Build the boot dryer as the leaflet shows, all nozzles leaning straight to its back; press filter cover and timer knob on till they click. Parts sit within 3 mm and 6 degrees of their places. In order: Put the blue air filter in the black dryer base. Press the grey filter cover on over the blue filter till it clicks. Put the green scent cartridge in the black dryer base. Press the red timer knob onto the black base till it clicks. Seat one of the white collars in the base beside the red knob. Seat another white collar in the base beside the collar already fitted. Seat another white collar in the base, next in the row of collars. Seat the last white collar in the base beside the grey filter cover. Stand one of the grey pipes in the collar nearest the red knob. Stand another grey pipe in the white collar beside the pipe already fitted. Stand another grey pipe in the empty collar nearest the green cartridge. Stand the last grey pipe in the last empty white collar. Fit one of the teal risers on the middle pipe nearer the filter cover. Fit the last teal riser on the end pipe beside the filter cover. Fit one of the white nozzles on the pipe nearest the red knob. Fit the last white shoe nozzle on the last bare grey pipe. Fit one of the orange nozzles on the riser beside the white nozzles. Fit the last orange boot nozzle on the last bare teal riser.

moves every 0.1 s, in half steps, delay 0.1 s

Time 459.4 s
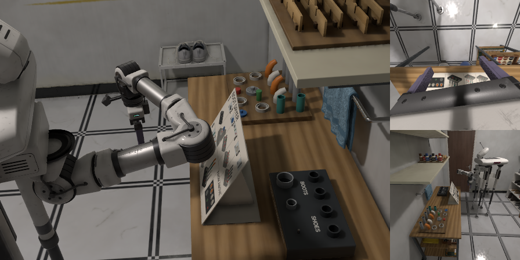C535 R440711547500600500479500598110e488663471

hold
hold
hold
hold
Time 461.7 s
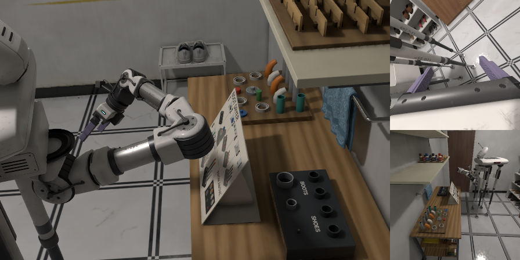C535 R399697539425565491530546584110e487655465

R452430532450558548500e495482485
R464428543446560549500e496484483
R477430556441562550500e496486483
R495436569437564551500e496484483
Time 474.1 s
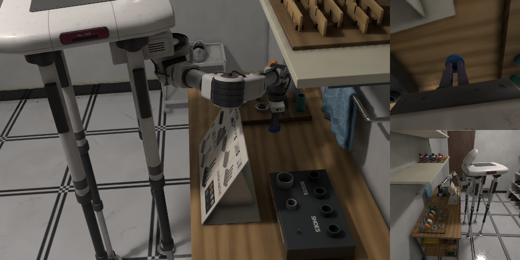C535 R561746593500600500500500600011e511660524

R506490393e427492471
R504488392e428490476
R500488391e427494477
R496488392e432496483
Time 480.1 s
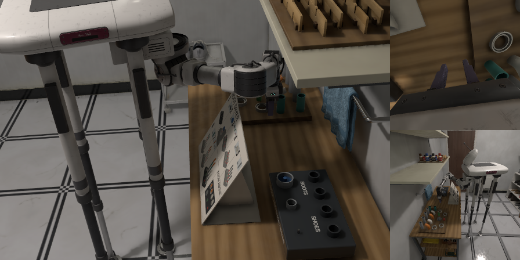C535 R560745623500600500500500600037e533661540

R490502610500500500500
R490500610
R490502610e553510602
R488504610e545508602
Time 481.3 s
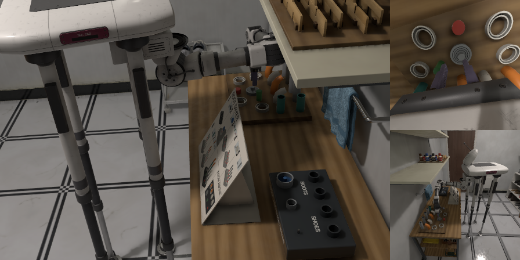C535 R552749690500600499499501600037e558669602

R499518506
hold
R500500500
hold
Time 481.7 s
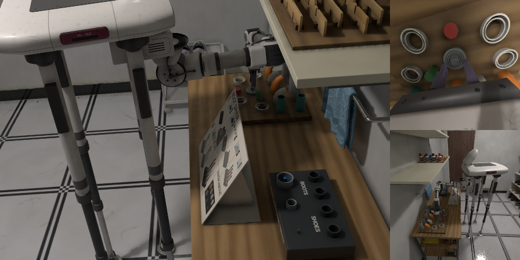C535 R552753693501600500499501600037e558672606

hold
hold
R500516500
R500532500500500500463
R500536500
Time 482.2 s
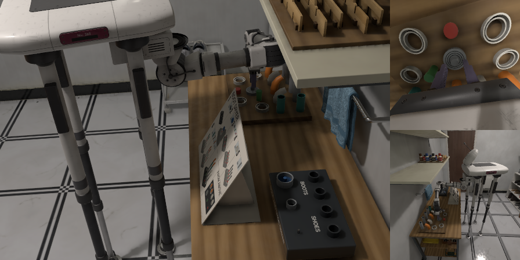C535 R552755693501600500499500600037e558673605

R500530500
R498518500
hold
hold
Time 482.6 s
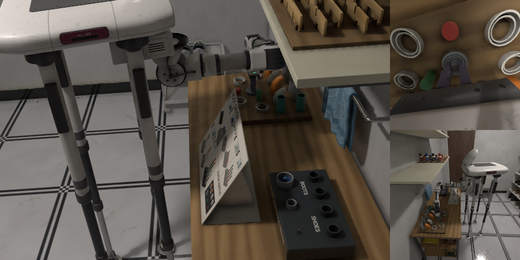C535 R552760693501600499499501600018e558676606

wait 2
R500478500e499480496
R500452498e500466492
R503420488e498456481
R506404475e496446464
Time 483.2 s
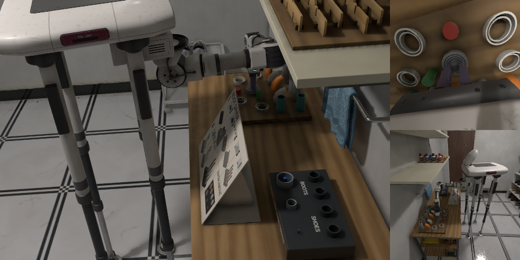C535 R552753692501600500499500600018e558670604

R507412450e492450443
R512426429e490458426
R515452407e486470407
R516474393e479478393
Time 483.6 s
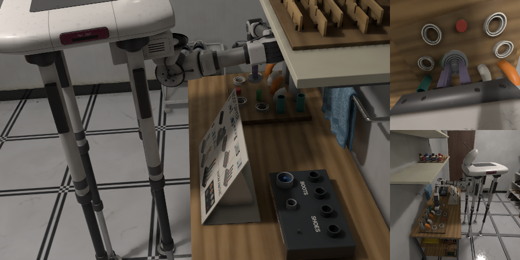C535 R553737683501600500499500600018e557663594

R515490387e472486387
R515498387e465490390
R513502386e459494392
R512502384e450498392
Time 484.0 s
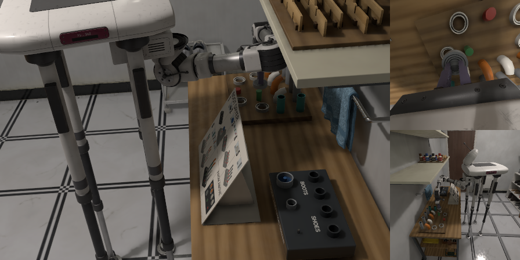C535 R556734660501600500499500600018e551659571

R512502384e443496397
R511502386e436496402
R509502385e429498406
R507500385e423498413
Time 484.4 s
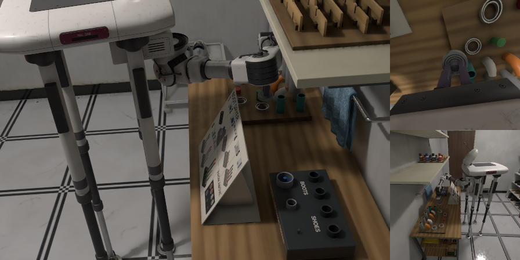C535 R559734636501600500499500600018e539659549

R507500385e418498418
R507502385e414498425
R506502384e413502433
R505502386e413504441
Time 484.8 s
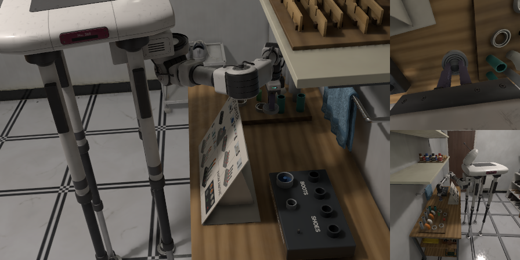C535 R560735611501600500499500600018e522659531

R503502386e411502449
R504502384e413502458
R502502384e412504462
R501502385e417504469
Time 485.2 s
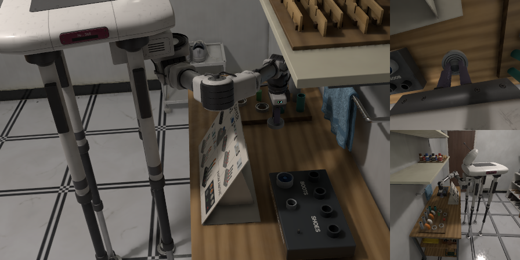C535 R561735587500600500499500600018e503659520

R499502385e423502477
R499500385
R497502385
R497502385e439508488
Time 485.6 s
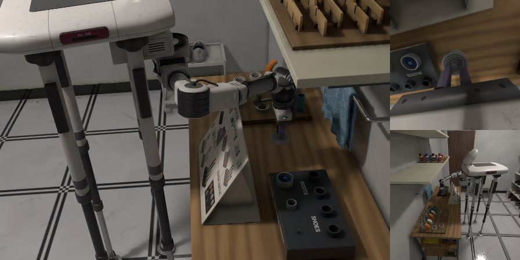C535 R561735563500600500499500600018e486661514

R497504385e446506492
R496508388e454508494
R495518403e466514494
R495526423e479518495
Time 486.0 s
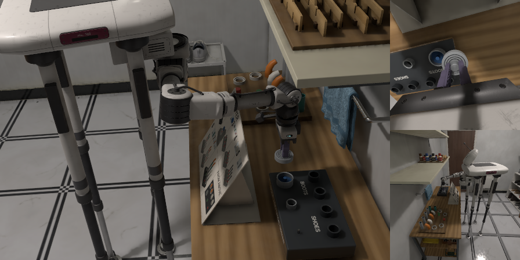C535 R560737536500600500499500600018e473664512

R498530454e486514497
R499528479
R499518494
R500506500
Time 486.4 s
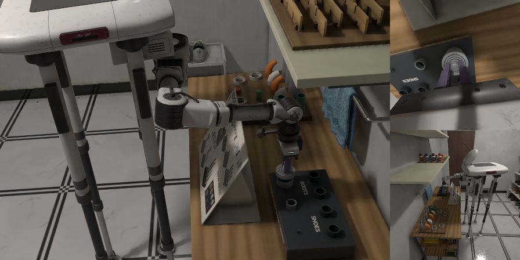C535 R559742528500600500499500600018e472666512

hold
hold
R500504500
R500508500
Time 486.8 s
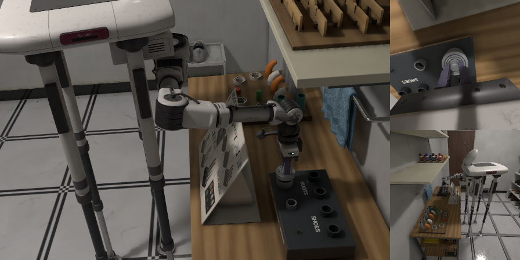C535 R559743528500600499499501600018e472667511

R502512500
R502516500
R500518500
R500516500
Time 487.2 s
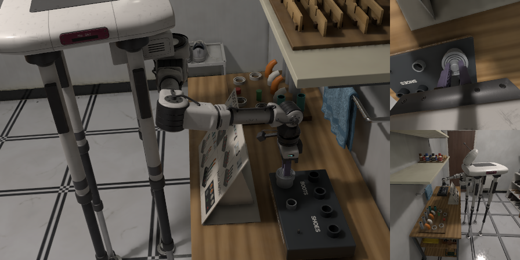C535 R559745528500600499499501600018e472668511

R500514500
R500516500
R500516500
R500518500
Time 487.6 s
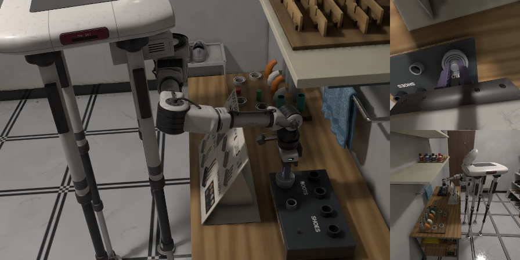C535 R559748528500600499499501600018e473670511

R500524500
R500528500
hold
hold
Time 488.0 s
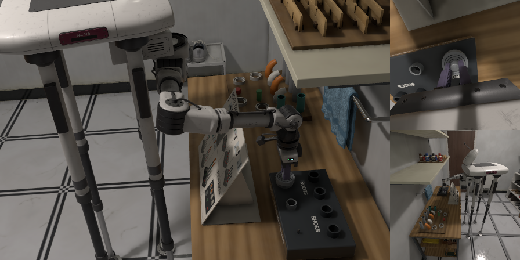C535 R559749528500600499499501600018e473671511

R500518500
R500508500
R500500500
R500494500
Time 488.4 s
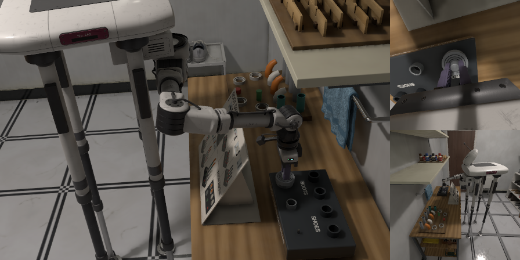C535 R559749528500600499499501600018e472671511

R502492500
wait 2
R500496500500500500511e504492501
R500498500e502492500
hold
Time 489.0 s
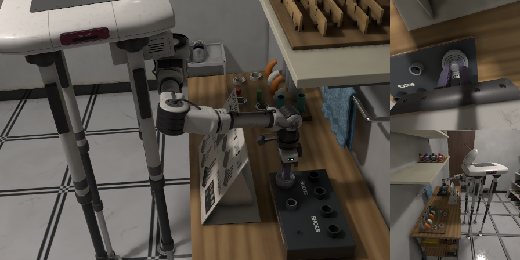C535 R559749528500600499499501600018e472670511

hold
R500500500
hold
hold
hold
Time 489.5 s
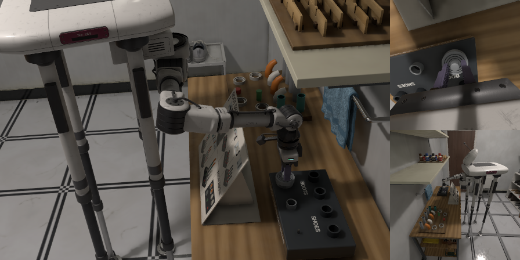C535 R559748528500600499499501600029e473670511

R500482500
R502462502
R502456519
R503462540
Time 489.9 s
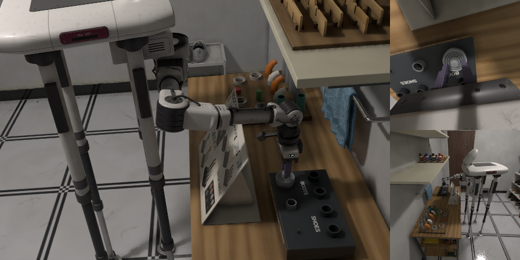C535 R559743528500600499499501600029e472668511

R507474571e525476506
R511484599e541478507
R509494615e550490507
R509500617500500500515e557496509
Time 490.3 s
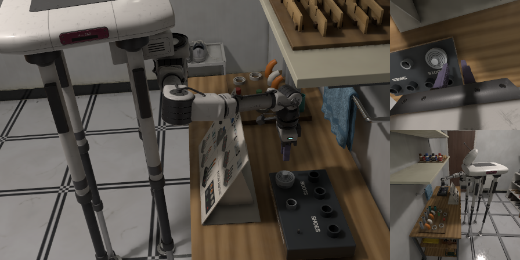C535 R561738545500600499499501600029e477663512

R507504616e561498510
R507502616e569502513
R505502616502500500500e572498518
R503504615e580502526
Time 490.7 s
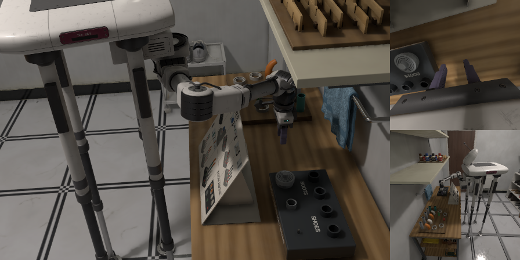C535 R562739569500600499499501600044e490663515

R503504615e583502531
R501502615e586502538
R499502615e586500544
R499502615e591506553
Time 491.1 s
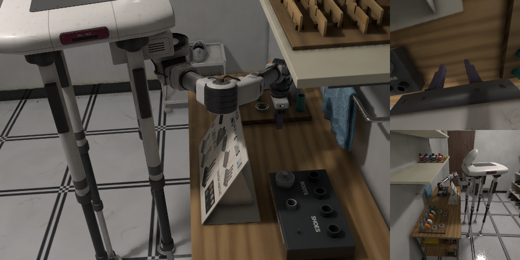C535 R563739593500600499499501600044e508663521

R496502616e589506559
R496502616e587506567
R494504616e584504574
R493504615e580506582
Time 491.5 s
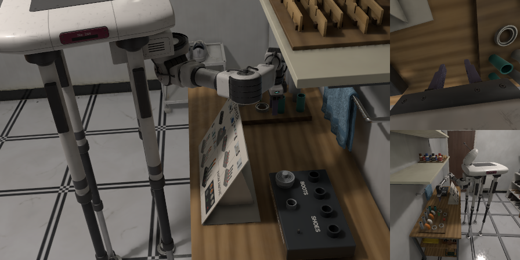C535 R562740618500600499499501600044e527664534

R493502615e575506587
R491502615e570508592
R491502615e563510594
R489504614e556510599
